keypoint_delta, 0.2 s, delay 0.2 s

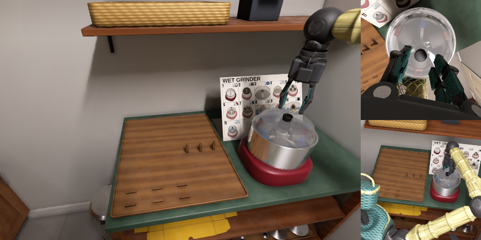R 376 290 521, 0 100 -1, 80 -1 -60, 48. Base. Head 8 34. Camera 568, 0 56 83, 100 0 0

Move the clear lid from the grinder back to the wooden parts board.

R500504500500501501500501501 E500500
